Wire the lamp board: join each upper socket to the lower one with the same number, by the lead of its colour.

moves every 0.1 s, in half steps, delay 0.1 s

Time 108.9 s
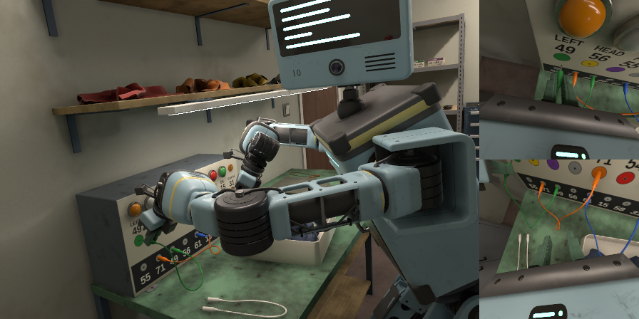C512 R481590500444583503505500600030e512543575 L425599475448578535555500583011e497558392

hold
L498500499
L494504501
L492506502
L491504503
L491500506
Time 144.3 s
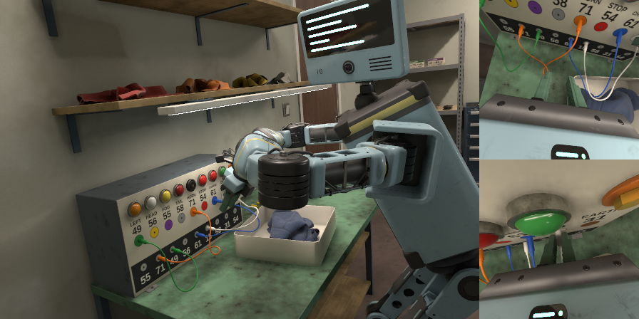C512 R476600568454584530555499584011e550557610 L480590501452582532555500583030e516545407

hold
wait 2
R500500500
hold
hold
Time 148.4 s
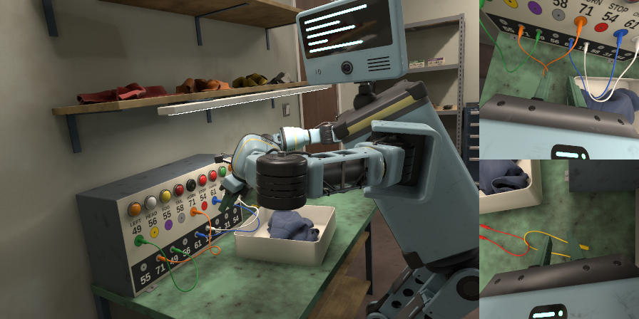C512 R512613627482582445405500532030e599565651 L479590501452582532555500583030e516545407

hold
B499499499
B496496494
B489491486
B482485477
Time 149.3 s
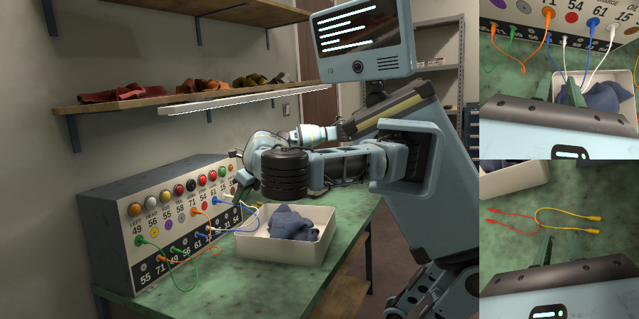C512 R540613644476582448409500543030e634564659 L494590522456582537564500577030e521545428

B459467448
B457466446
B456466445
B457466445
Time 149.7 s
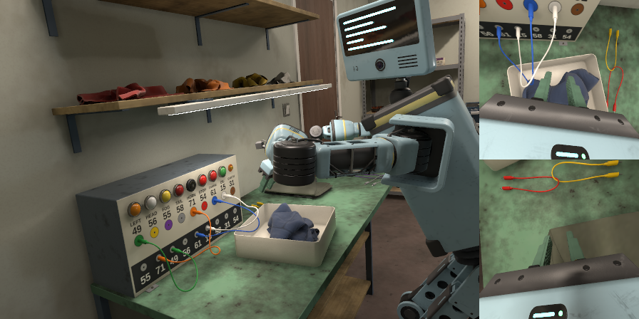C512 R578613660469582452416500554030e668564662 L516590546461582543574500567030e529545446

B459467447
B462470451
B465472456
B470476462
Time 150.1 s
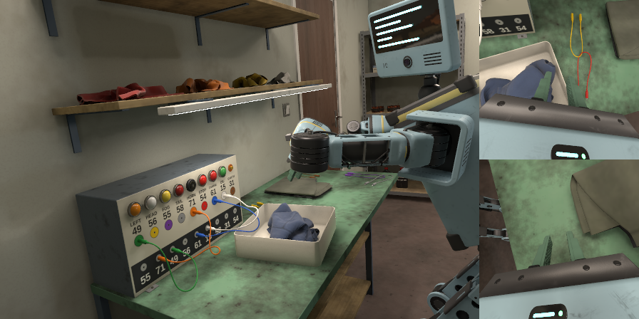C512 R629613673461582458427500568030e723564658 L548590571469582549585500553030e545545472

B475480469
B482485476
B488490484
B495495492
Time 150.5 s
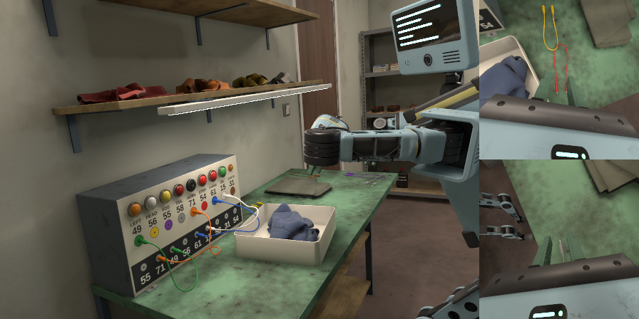C512 R656613675457582462433500574030e744564654 L566590581474582551589500546030e552545482

hold
hold
hold
hold
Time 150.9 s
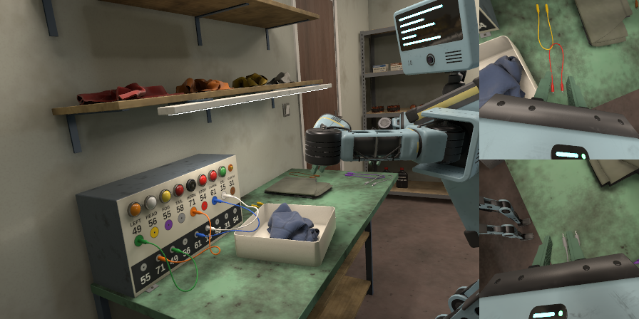C512 R657613675457582462434500575030e744564654 L567590582474582552589500545030e552545482

hold
hold
hold
R499510502
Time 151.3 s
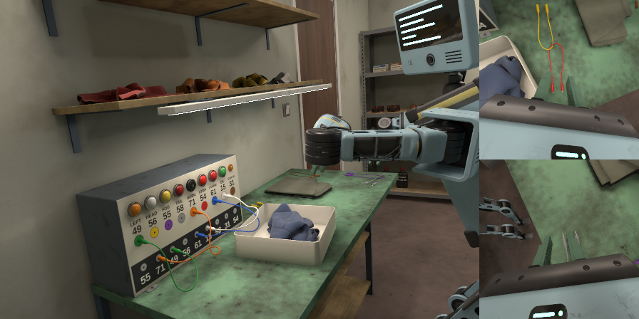C512 R657613675457582462434500575030e745564654 L567590582474582552589500545030e553545482

R499522502
R497540501
R497552501500502500500
R497552501
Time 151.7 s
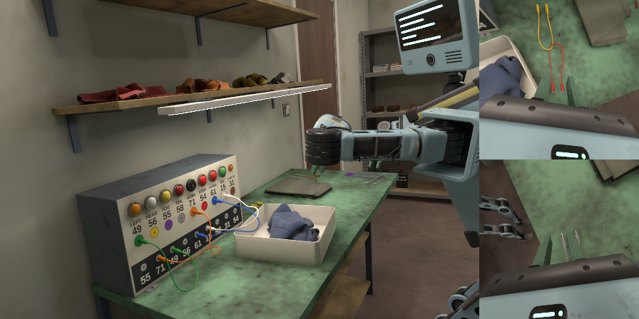C512 R657619676457582462434500575030e744566653 L567590582474582552589500545030e553545482

R500546500
R500534500
R500522500
hold
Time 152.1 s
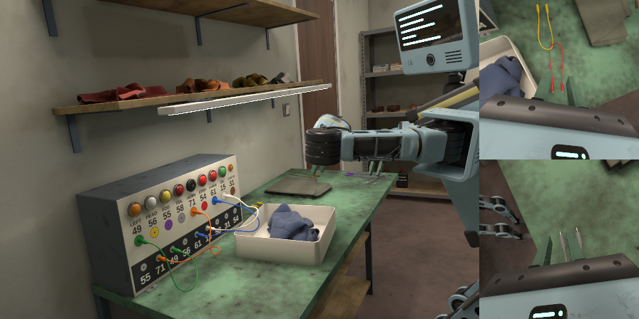C512 R657628676457582462434500575030e743571653 L567590582474582552589500545030e553545482

hold
hold
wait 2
R505512503501498498500
R507522507502494497500
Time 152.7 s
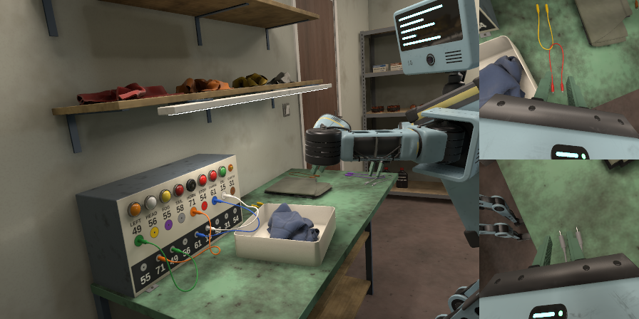C512 R657628676457582462434500575030e742571653 L567590582474582552589500545030e553545482

R507532507502494497500
R507536507501496498500
R505536503e491508499
R502528501500498500500
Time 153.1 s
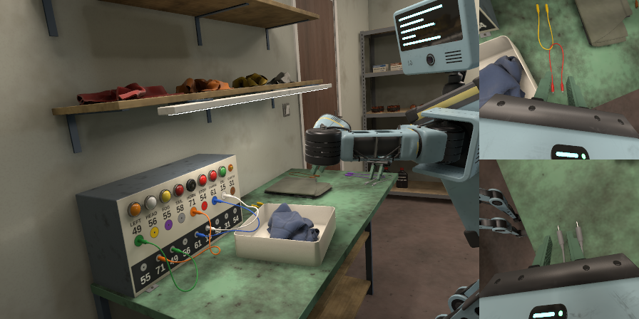C512 R659635677460583462431500573030e740574653 L567590582474582552589500545030e553545482

R500516500
R500512500
R500504500
hold
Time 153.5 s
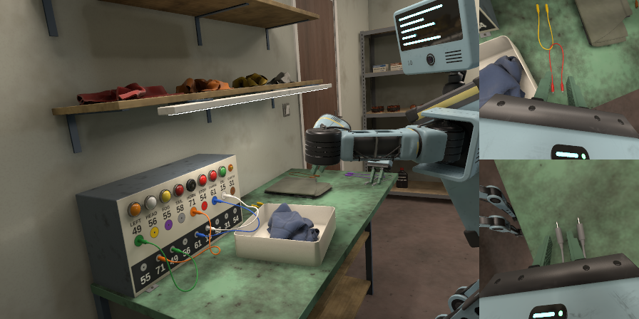C512 R659639678460583462431500572030e739575652 L567590582474582552589500545030e553545482

R500500500500500500470
R500500500
hold
hold
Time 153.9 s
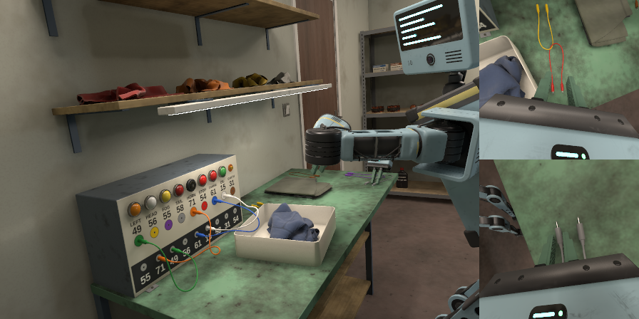C512 R659639678460583462431500572011e739575652 L567590582474582552589500545030e553545482

hold
hold
R500486500 L500504500498496499500
R498466499 L502508501495492497500
R493440496499504502500 L504514501487484494500
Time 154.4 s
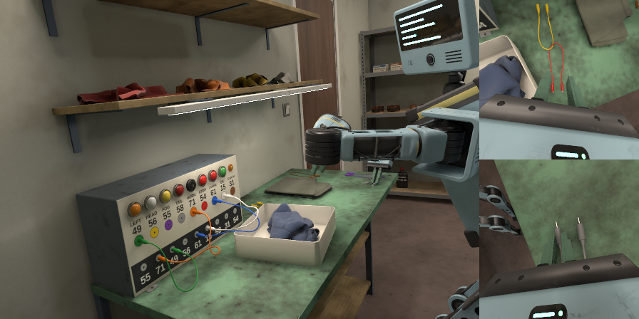C512 R659638677460583461431500572010e739574652 L567590582474582551589500546030e553545483

R482422490497510505500 L506520499482476490500
R462416477492518509500 L509526501478470485500
R443414466488528514500e518476502 L513532502475464480500
R429414459488536518500e518478502 L519534503474458475500
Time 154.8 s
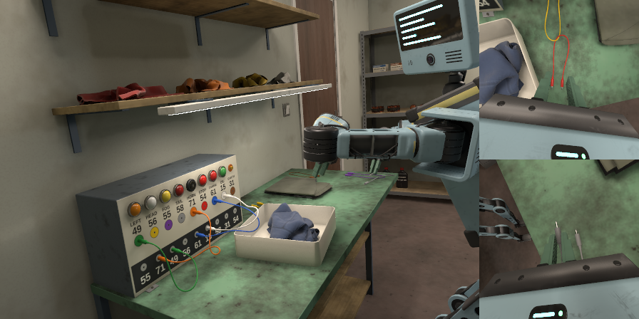C512 R653621674452580463439500579010e744568653 L569595583474591533578500562030e553545495

R421410456487540523500e517484500 L524534504475456473500
R418410457488540525500e509482501 L527532506477456473500
R418408461489540527500e503482502 L532530510480456469500
R421408463490542525500e498482503 L534528514481458468500
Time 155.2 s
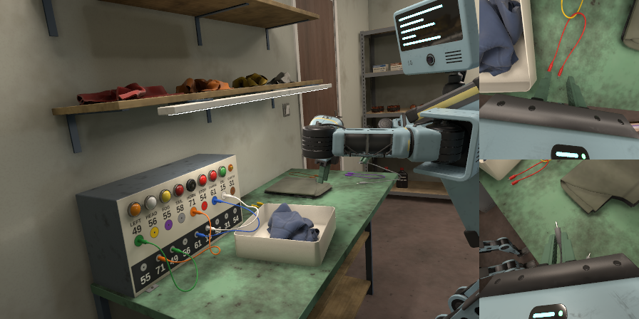C512 R636602665431567474464499593010e746564654 L574602584486599509554500584030e555547508

R424408466492542526500e489476505 L535526516485458468500
R433414471495538525500 L535522519490460469500
R439420476496534524500 L534520521491464470500
R442412475497534522500e467490506 L532518524494464469500
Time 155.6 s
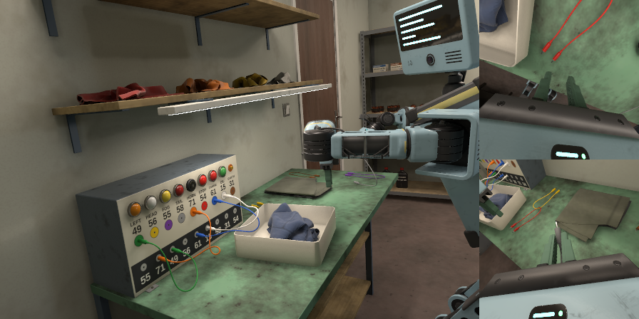C512 R620583658415552494493499600010e742559655 L581607587509600498526500597030e557552515

R444392476500534522500e452498506 L535516531497462469500
R445374477503532521500e438490506 L535516534498462467500
R451364479502528518500e432470505 L536516539502460465500
R462368481501520513500e436456502 L535514545503456463500
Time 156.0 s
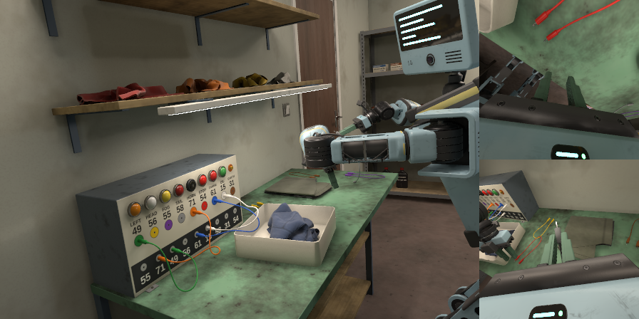C512 R609563654409540512513499599010e734558656 L588610593530595500501500600030e558557518

R479388488e455450499 L534512550507456464500e503534499
R492412494e471456497 L532512553509458465500
R499430497e485464497 L527506557514458466500
R498450499e489474498 L526508558515456467500
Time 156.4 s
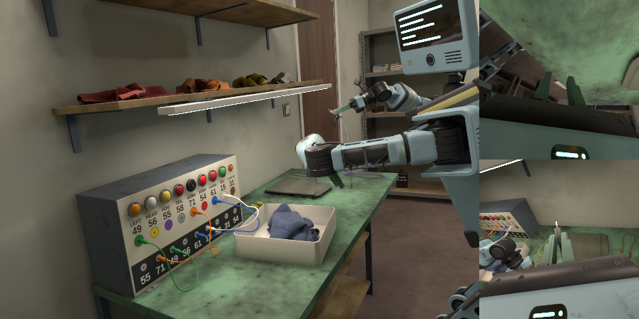C512 R604536651409535521522500598010e722546656 L596613605554582519466500594030e559567518

R500468500e494484498 L519506561517456468500
R500482500e498490499 L515504561520458470500
R500500500 L511508558520462475500
R500512500 L509510552518468481500
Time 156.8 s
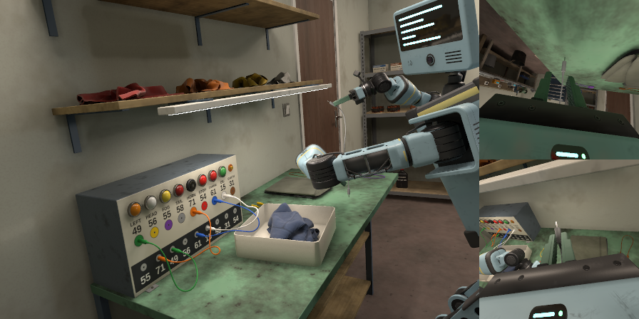C512 R604530651409535521522500598010e722544655 L599614617561566544441500581030e560574516

R500516500 L509514547513478487500
R500514500 L512516542510486492500
R501514503 L516522537505492496500
R501514503 L519524532
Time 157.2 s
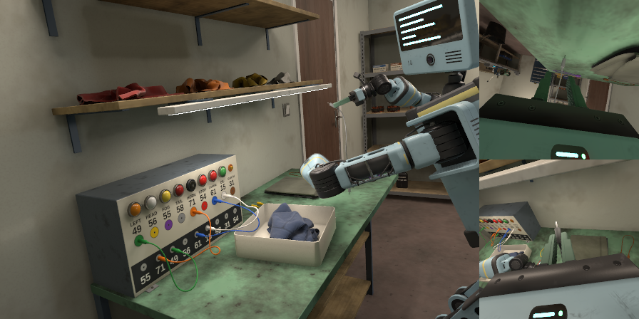C512 R604533650408535521522500598010e722546655 L602618628558554561427500569030e564582519

R500512500 L520524528
R500510500 L519520522
R500510500 L513516516
R500510500 L509510511
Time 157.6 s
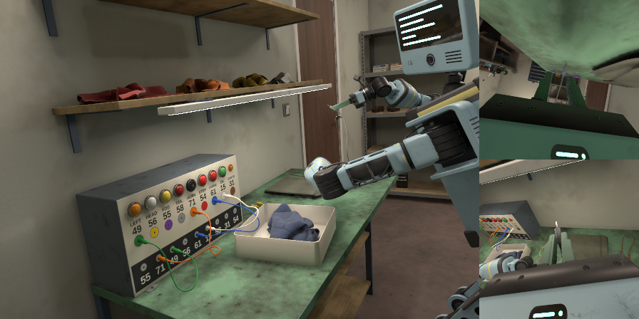C512 R604535651409535521522500598010e722547656 L605622633558553562427500568030e567584523

R501512498 L507508507
R501510498 L505504503
L502502501
hold
